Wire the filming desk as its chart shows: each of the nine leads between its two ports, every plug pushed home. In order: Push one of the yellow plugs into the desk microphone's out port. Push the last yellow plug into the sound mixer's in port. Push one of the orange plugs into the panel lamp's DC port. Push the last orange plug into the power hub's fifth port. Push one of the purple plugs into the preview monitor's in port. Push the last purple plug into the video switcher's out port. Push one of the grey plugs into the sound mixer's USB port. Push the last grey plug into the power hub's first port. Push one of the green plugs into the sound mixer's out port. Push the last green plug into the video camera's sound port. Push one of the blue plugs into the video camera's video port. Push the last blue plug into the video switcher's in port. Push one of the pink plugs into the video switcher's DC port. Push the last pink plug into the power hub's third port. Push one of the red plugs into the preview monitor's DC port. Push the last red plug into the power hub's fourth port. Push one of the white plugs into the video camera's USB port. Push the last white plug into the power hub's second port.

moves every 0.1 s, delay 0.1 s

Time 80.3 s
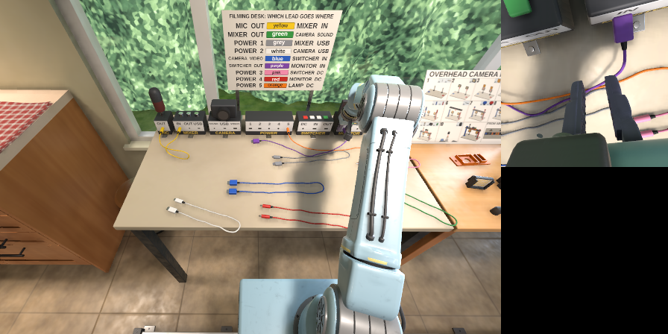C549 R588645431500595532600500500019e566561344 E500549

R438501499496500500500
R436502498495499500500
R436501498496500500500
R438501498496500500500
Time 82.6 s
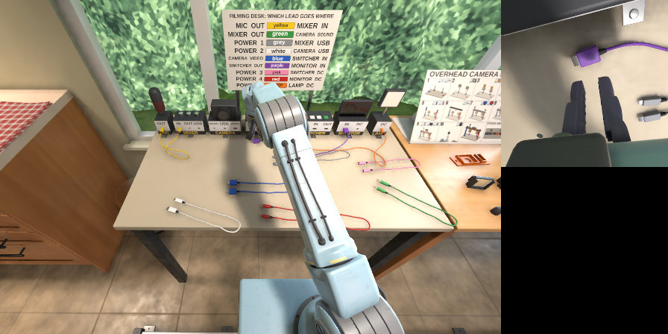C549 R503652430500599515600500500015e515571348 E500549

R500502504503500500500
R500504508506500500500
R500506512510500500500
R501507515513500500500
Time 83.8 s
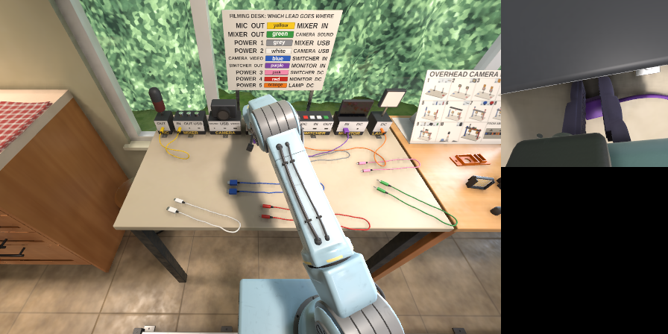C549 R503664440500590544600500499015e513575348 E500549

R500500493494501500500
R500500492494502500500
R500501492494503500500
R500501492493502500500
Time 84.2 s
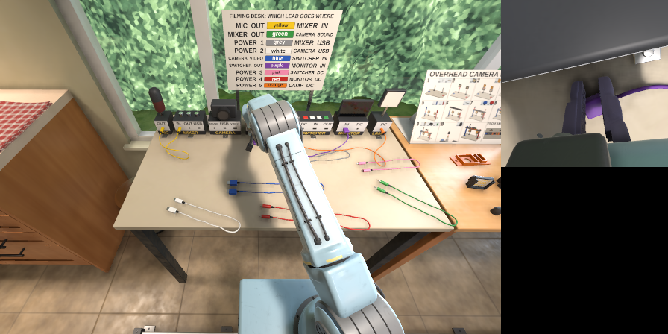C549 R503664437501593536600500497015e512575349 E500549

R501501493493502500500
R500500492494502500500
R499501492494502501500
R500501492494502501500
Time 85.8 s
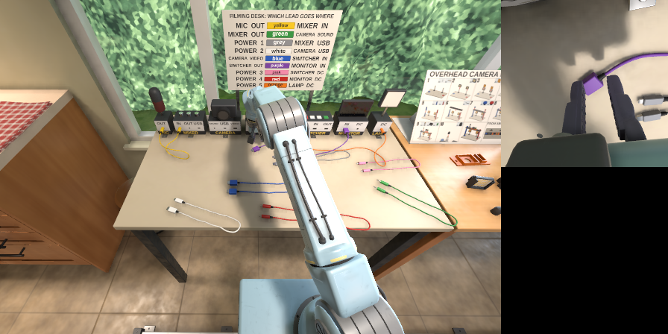C549 R504656426500600507600499509023e516573349 E500549

R503497489500460501500
R503498490503460502503
R504497492505462504500
R503498493505463506500
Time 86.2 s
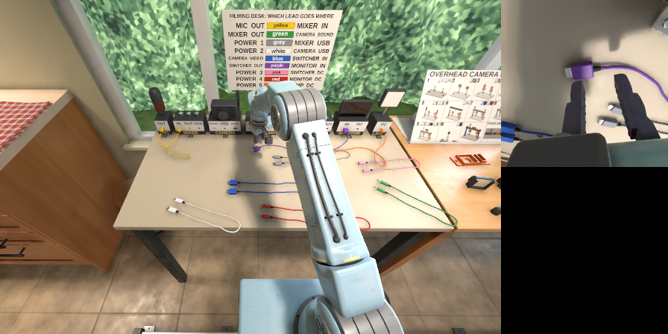C549 R505654422493599508576500565030e524566348 E500549

R503498496506465508500
R503498499506467510500e533498503
R503497500504470510500
R502499500502475509500
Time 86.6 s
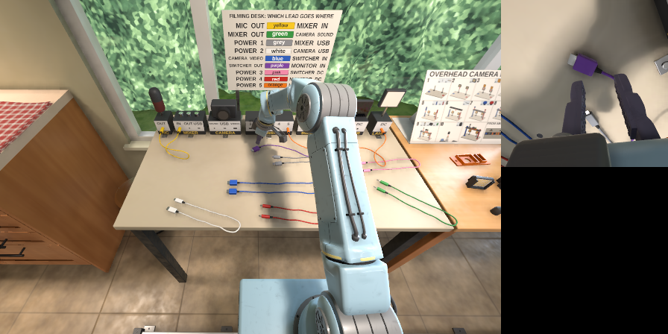C549 R506653420477597508534500594030e537563348 E500549

R503501498502484507500
R503504495501492504500
R502503496500496502500
hold
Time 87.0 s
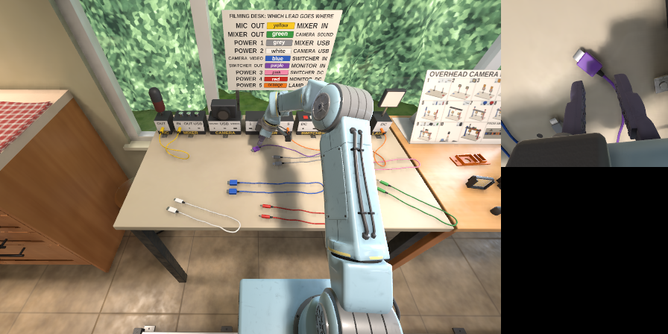C549 R507654419467594504512500599030e547565349 E500549

R500500500
hold
hold
hold
R501500500500495500500
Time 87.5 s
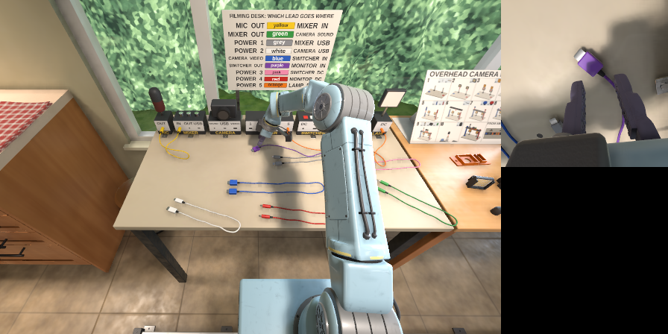C549 R507654419467594504512500599030e547565349 E500549

R501500499500487500500
R502500499500478500500
R502500499500472500500
R502501499499470500500
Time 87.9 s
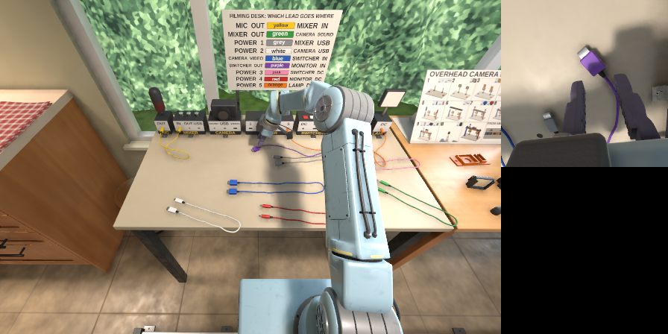C549 R508654419467594498492500600030e549568351 E500549

R502500499499471500500
R502500499500478500500
R502500499500486500500
R501501500500493500500
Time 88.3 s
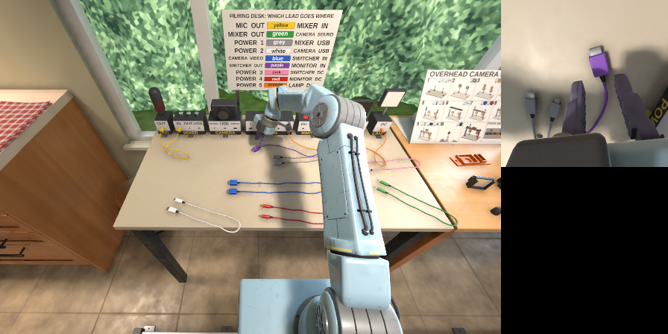C549 R509654418471594484453500588030e548575354 E500549

R500501500
hold
hold
R496508501
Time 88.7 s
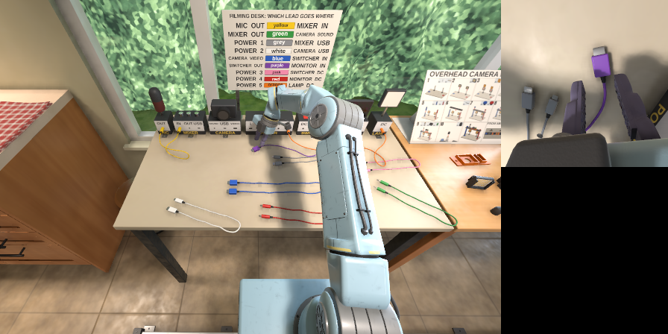C549 R509654418472594482448500585030e548576355 E500549

R492516502
R493519502
R497517501
R500514501
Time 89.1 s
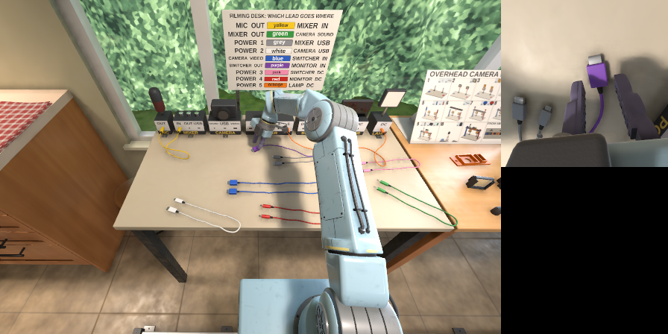C549 R507660418472594482448500585030e547580356 E500549

R499510502500500500470
R499505502
hold
hold
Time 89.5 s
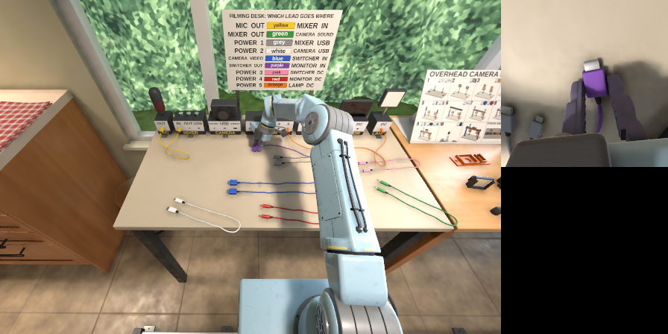C549 R506664419472594482448501585021e546583357 E500549

hold
R500500500
R500499500
R500491500
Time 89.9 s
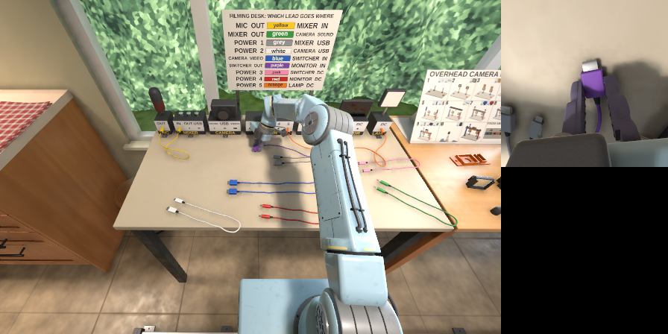C549 R506664419472594482448500585020e546583358 E500549

R501482500
R508472499501506498500
R516467499502513495500
R527472499504522492500
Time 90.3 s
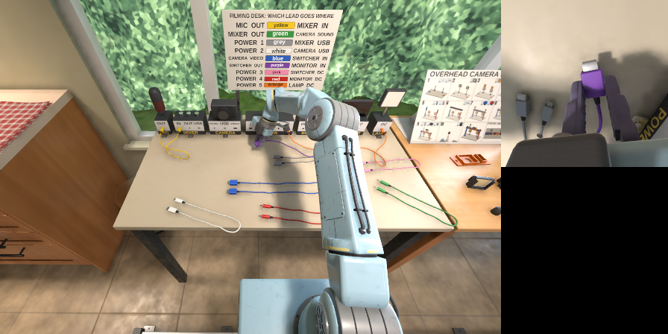C549 R509655419473595485454501589020e547578355 E500549

R536482499504529489500
R542488499502533488500
R543491499501534489500
R543496499500535489500
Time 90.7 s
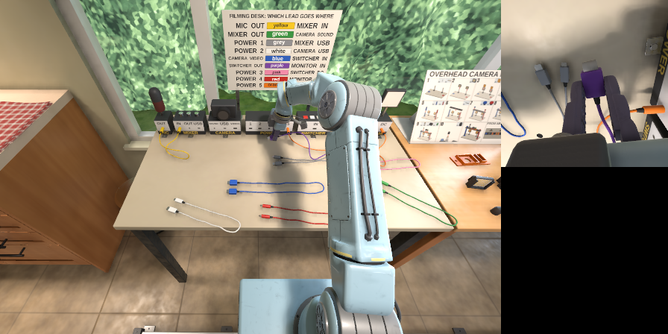C549 R525647419485599499497501600020e549563348 E500549

R545499499498537490500
R546501501498539494500
R548501504500539499500
R548501506503539503500
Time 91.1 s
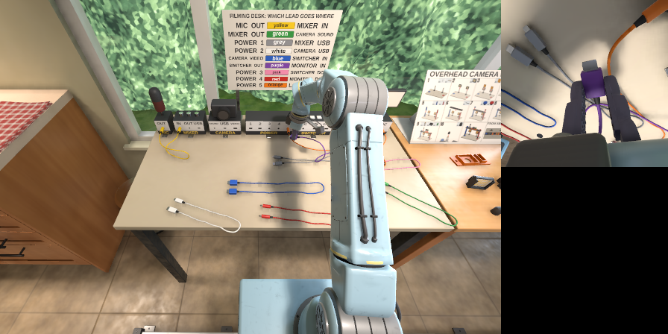C549 R545647419496600502552500585020e549558345 E500549

R545503508506537505500
R543504509509535506500
R542506509510534505500
R542508510511534504500
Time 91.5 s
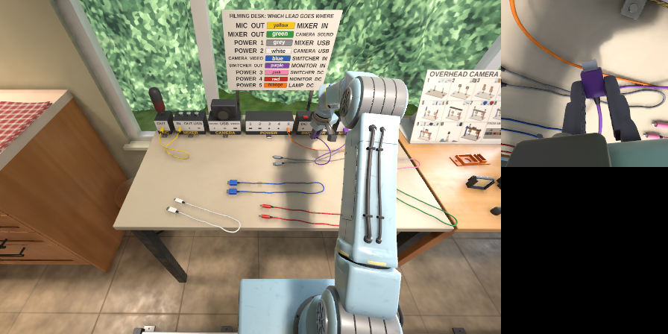C549 R565648423493599515589500545020e558558344 E500549

R539510512512532503500
R529512520509524501500
R519513528506515500500
R508512526503507500500
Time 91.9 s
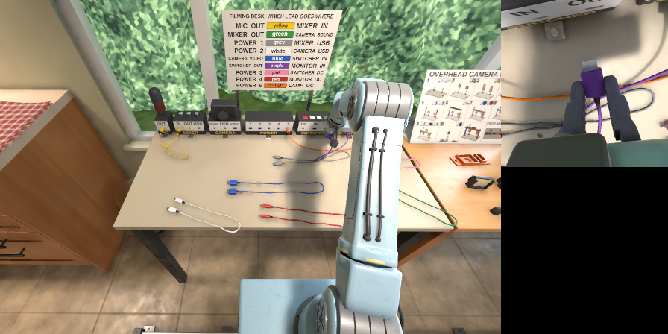C549 R580653430499595531600500504020e563561345 E500549

R502507518
R499503509
R499502503
hold
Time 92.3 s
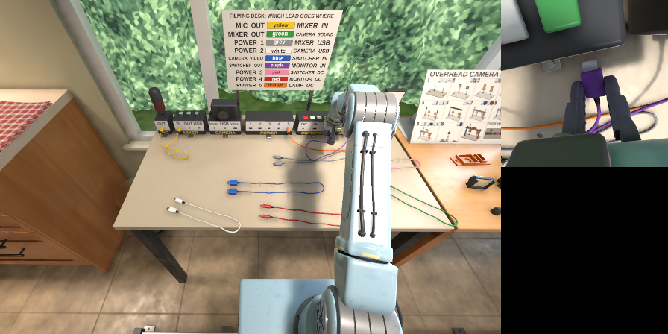C549 R581656437500594533600500500020e563569350 E500549

R500500500
hold
hold
hold
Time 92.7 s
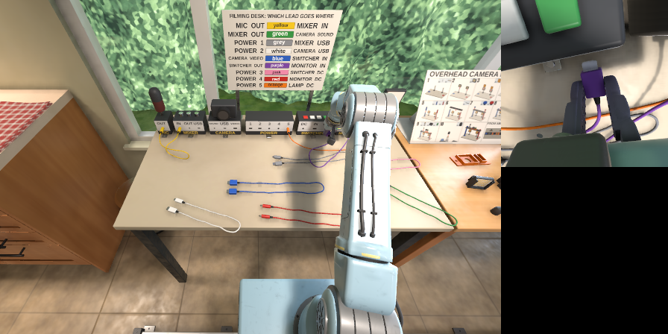C549 R581656437500594533600500500020e563569350 E500549

hold
hold
hold
R500500501
R500500503501501500500
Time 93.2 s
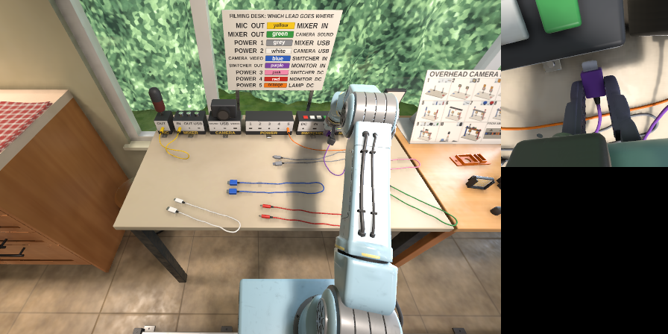C549 R581656437500594533600500500020e563569350 E500549

R500501505
R500500506
R500500505
R500500505
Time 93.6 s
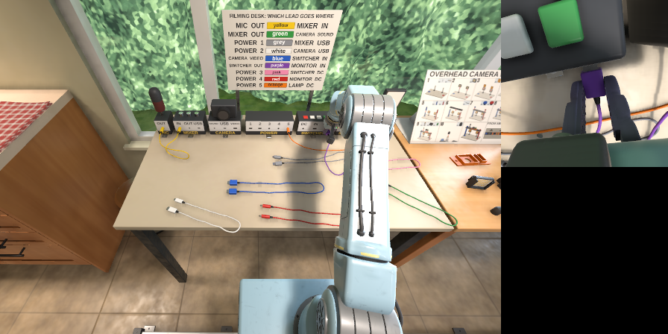C549 R581656439500594534600500499020e563571351 E500549

R500500505
R500500505
R500500506
R500500507501500500500
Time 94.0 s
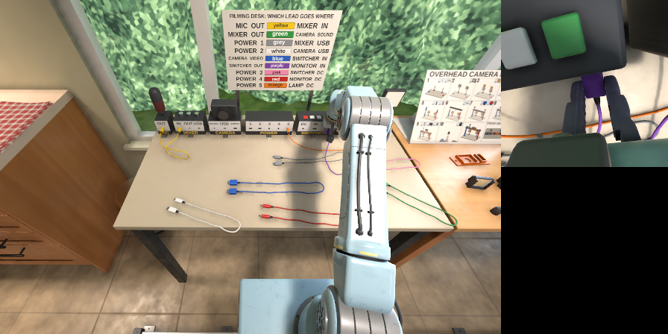C549 R581656441501594533600500499020e562573352 E500549

R500500508
R500500510
R500500509
hold
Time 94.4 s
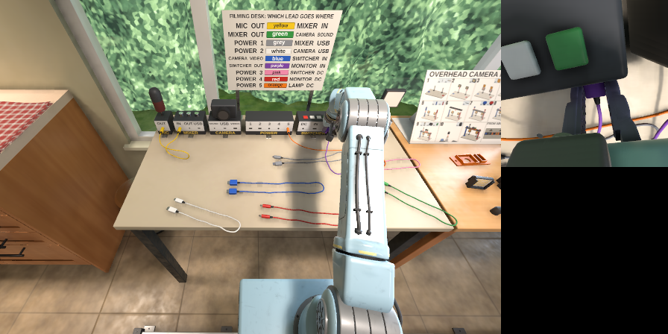C549 R581656442500594533600500498020e562575353 E500549

hold
R500500504
R500500502502500500510
R500500501501500500509
hold
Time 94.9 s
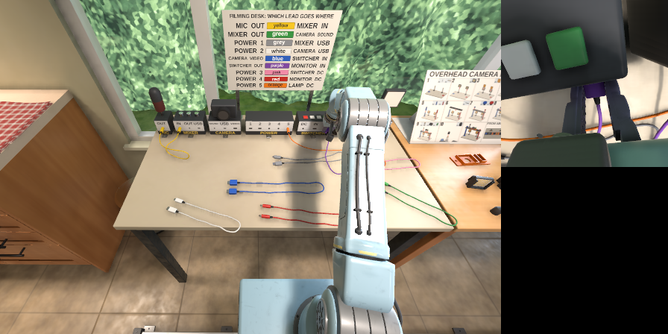C549 R581656442500594533600500498020e562574353 E500549

hold
R500499499
R499493496
R499484490
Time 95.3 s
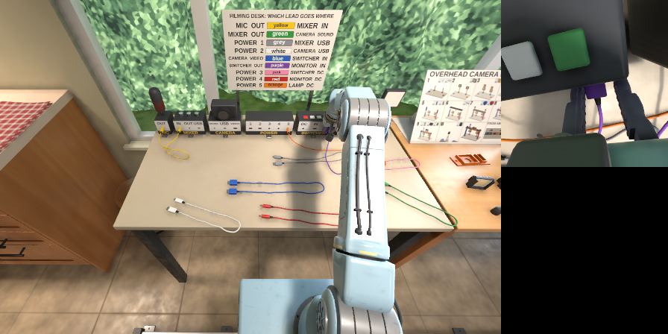C549 R581656442500594534600500499029e562574352 E500549

R499476478500498500500
R500475468498494500497
R502485470493483499500
R503498476489472498497
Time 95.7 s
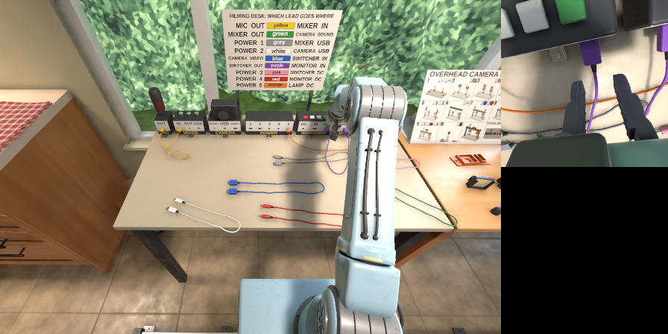C549 R581647433499594533600500503028e563562346 E500549

R504506479489465498500
R504506479492462497500e516503498
R504506479496460498500
R504507478499459500500
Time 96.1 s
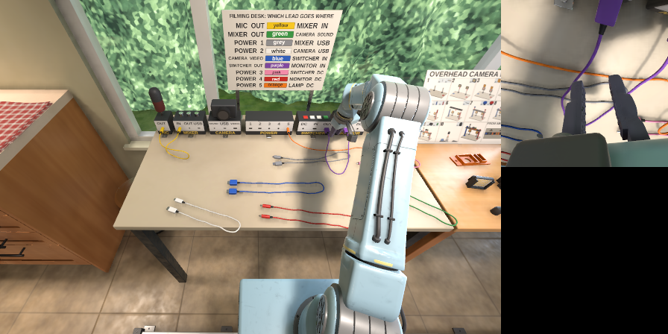C549 R582647423491598517587499550025e570561343 E500549

R505506478503461504500
R503506481504464508500
R504507481504469509500
R504508481503475509500
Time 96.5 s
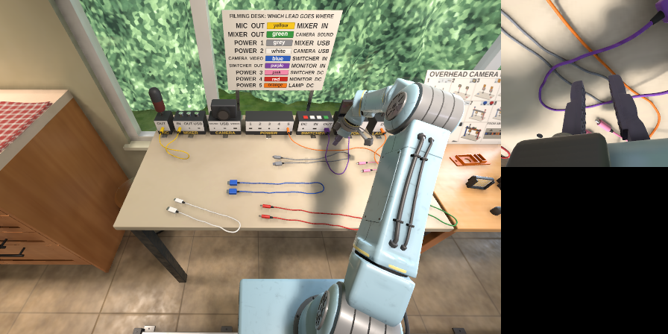C549 R584650414478597510544500590025e582561338 E500549

R503509483502485506500
R503510487501494503500
R501506492
R501502497
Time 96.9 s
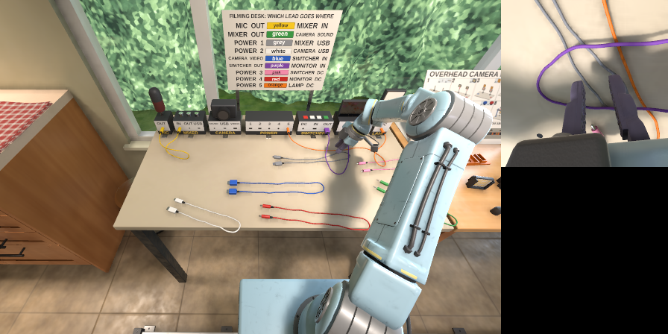C549 R585654407467594507520500598025e592562334 E500549

hold
hold
B500501500
B500508500
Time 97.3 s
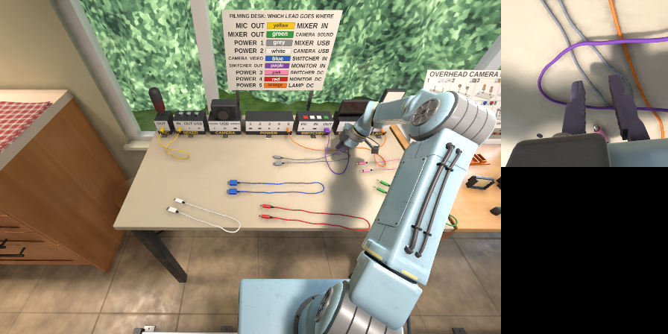C549 R585654406467594507520500598025e592562334 E500549

B500519500
B500532500
B500543500
B500551500
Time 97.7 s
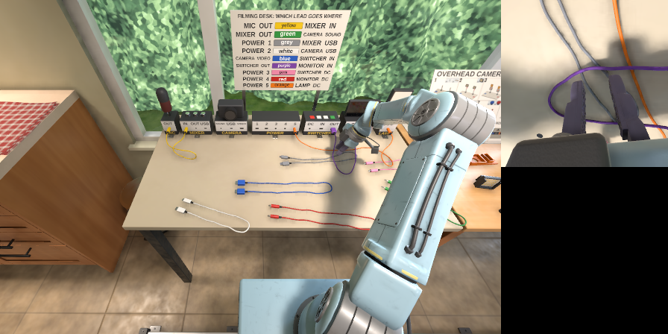C549 R585654406467594507520500598025e592562334 E500549

B500557500
B500560500
B500558500
B501554500
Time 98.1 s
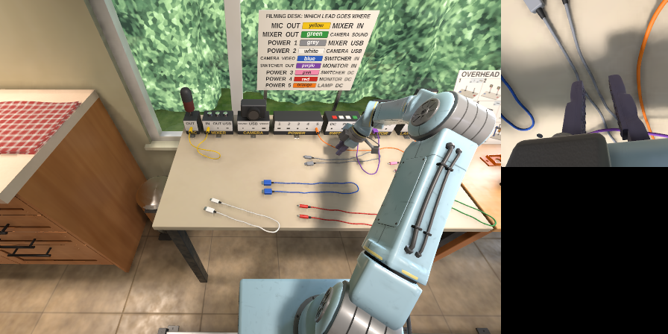C549 R585654406467594507520500598025e596562334 E500549

B501547500
B500538500
B500526500
B500512500
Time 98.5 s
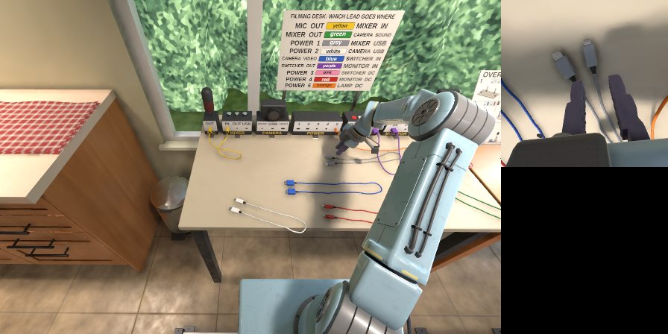C549 R586654406467594507520500598025e593562334 E500549

hold
hold
hold
hold
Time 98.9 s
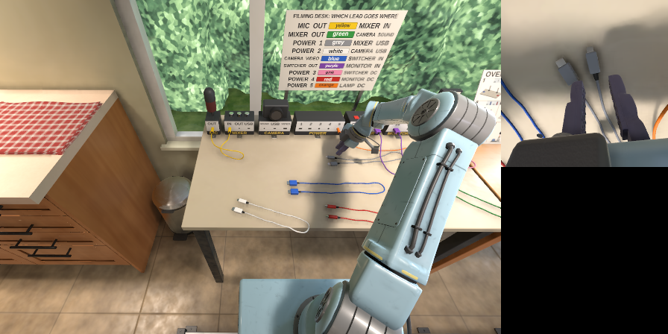C549 R585654406467594507520500598025e592562334 E500549

hold
R496508501500498500500
R493516502500496500500
R494519503
R498516502
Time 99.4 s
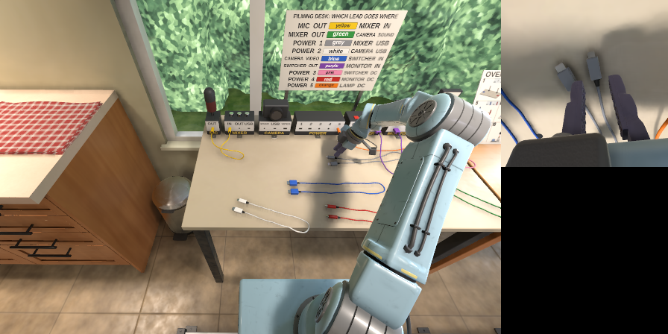C549 R584657406467594506518500598025e592564336 E500549

R500513501
R500510502500500500475
hold
hold
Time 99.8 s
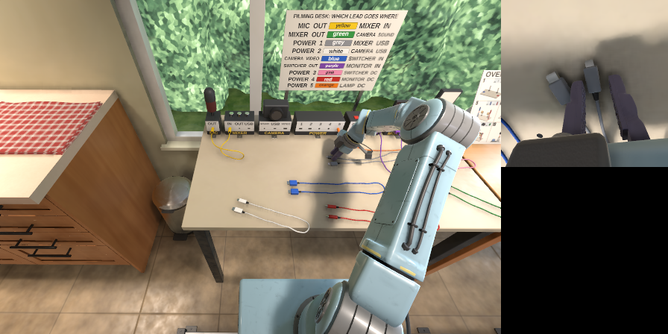C549 R583664407467594506517500599024e593568338 E500549

hold
hold
hold
R500499500
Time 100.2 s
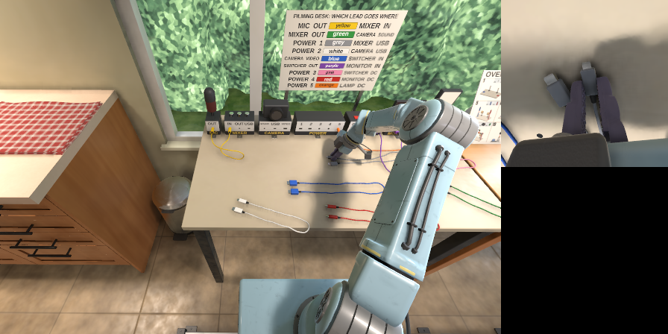C549 R583664407467594506517500599013e593569338 E500549

R500491500
R498481500
R490470502500505498500
R478465505499510496500
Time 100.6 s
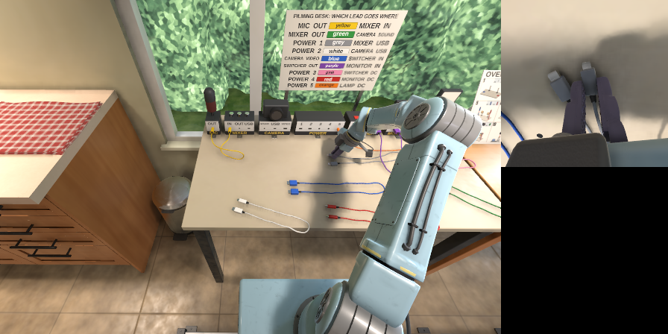C549 R583660407467594506517500599013e592566337 E500549

R460470509498517494500
R447480512497524492500
R440489514496527491500
R440495514495527492500
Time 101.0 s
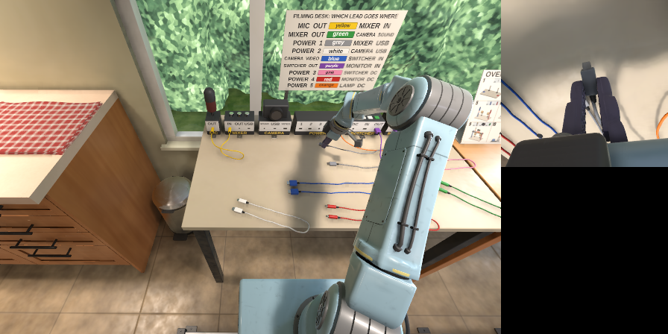C549 R568648411477597510541500591013e575554336 E500549

R441500514496527495500
R439501513498528497500
R439501513500528499500
R440502514502527501500
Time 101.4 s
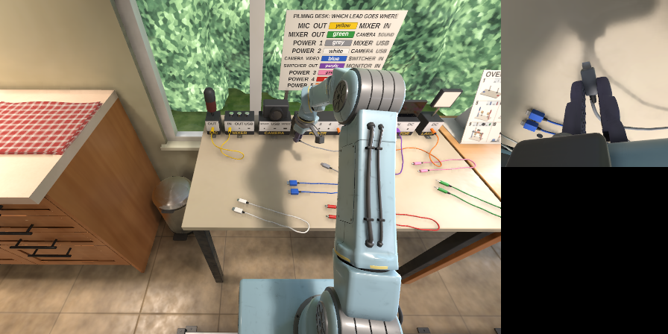C549 R541647417490599511575500567013e549553341 E500549

R441503514505527503500
R439504514508527503500
R440507514509527503500
R444510516509526502500
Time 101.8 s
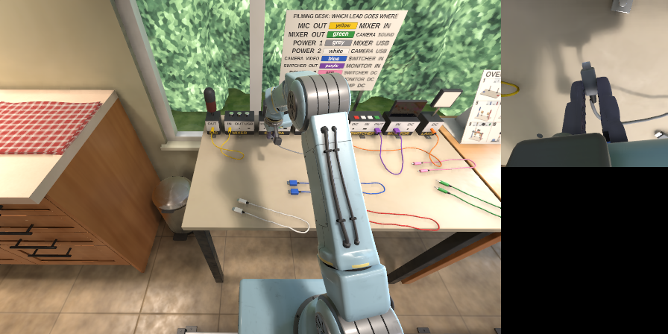C549 R518648422493598519594500535013e528556342 E500549

R458513523507520501500
R473514529505512500500
R489513527503506500500
R496508519
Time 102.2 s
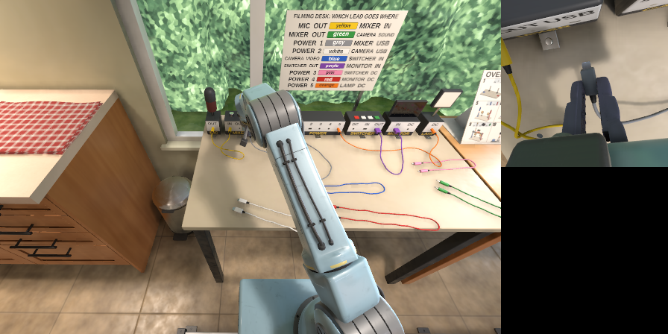C549 R496653432500595533600499501013e510568344 E500549

R500503510
R501501503
hold
hold
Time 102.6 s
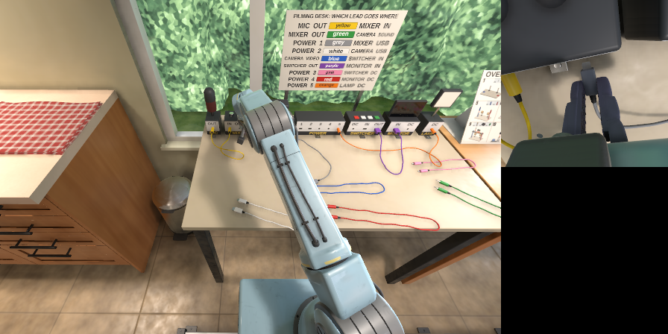C549 R494656438500594534600500500013e509575347 E500549

hold
hold
R501500500
R502500500
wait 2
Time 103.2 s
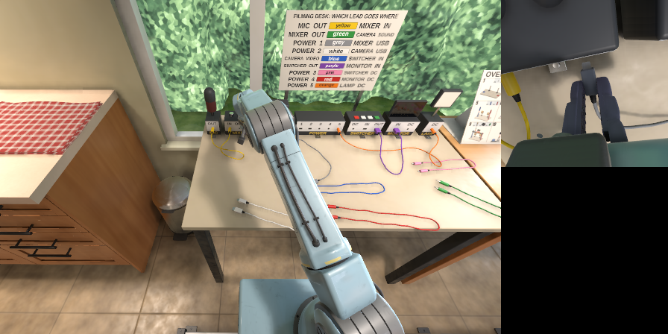C549 R495656437500594534600500500013e509574347 E500549

hold
R500500502
R500501504500500501500
R500501505
R500500505
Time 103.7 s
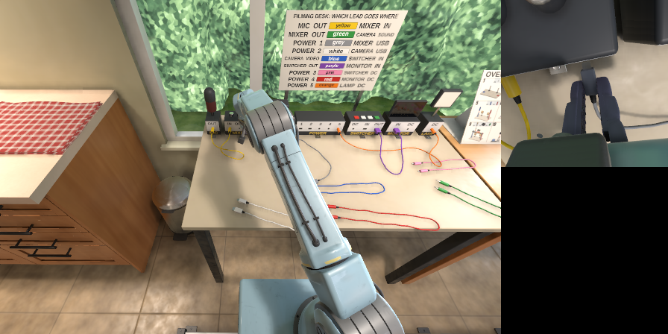C549 R495656438500594534600500500013e510575347 E500549

R499500505
R500501505
R500500506
R500500507
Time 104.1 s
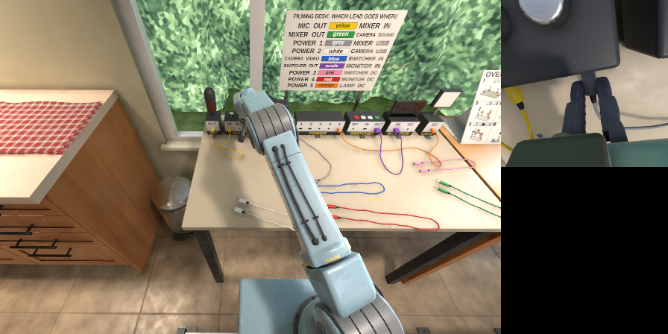C549 R495656440500594533600501500013e510578349 E500549

R500500509501499500500
R500500510
R500500508
hold
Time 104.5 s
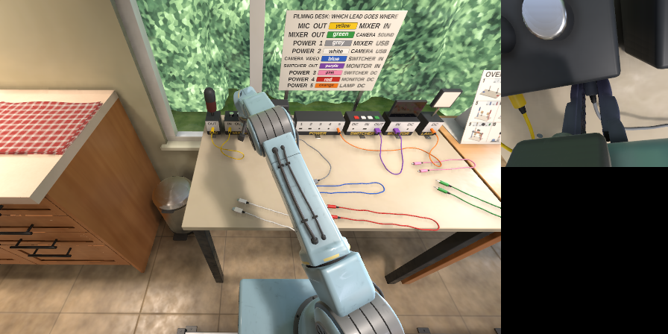C549 R495656442500595532600500500013e511580350 E500549

hold
R500500504
R500500502502499500510
R500500501501500500509
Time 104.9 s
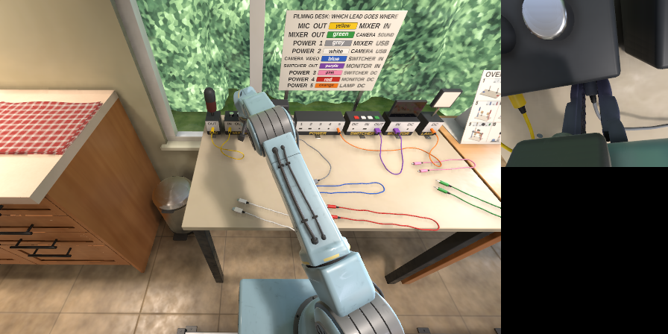C549 R495656442500595533600500500013e511580350 E500549

R500500501501500500500
hold
R500499500
R499492496
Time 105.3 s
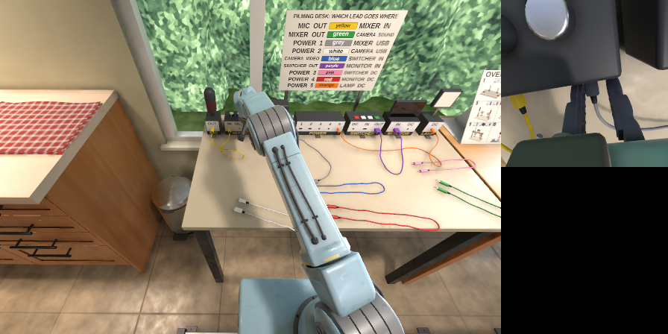C549 R495656442500594533600500500022e511579350 E500549

R499483490
R502475477500498500500
R509473466498495500500
R528478464495488500500e522455481
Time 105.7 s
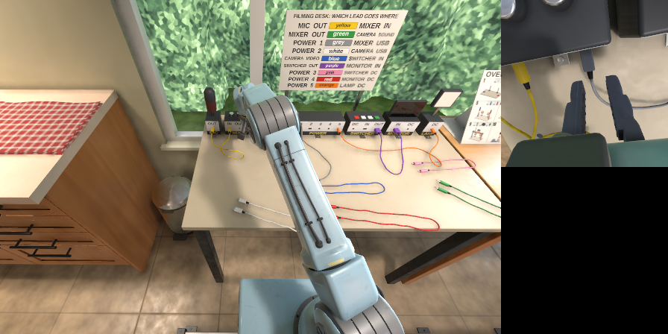C549 R495648435499594533600500502022e511570345 E500549

R548487469493480499503
R558492472493476499500
R557492472494475499500
R555492472496476499500
